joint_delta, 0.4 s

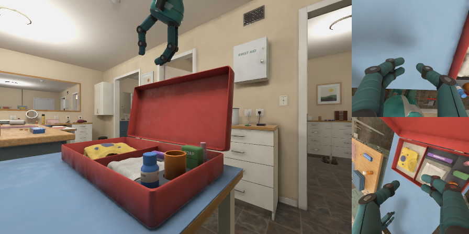R joints 140 60 -72 91 -81 77 6, 587 -34 346, 48 34 -81, -35 -78 -52, 45, tips 0 -31 146, 12 31 147, -12 30 146. L joints 121 94 -72 111 -69 100 -6, 447 317 197, 0 0 -100, 60 -80 0, 24, tips 0 21 146, 12 -20 147, -12 -20 146. Torso joints 373. Base. Head -12 0. Camera 182 -19 169, 98 -21 0, -21 -98 0

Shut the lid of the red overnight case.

R492540512498484469320501t500500500i500500500m500500500 L487564507530509501466501t500501500i500500500m500500500 B500500500
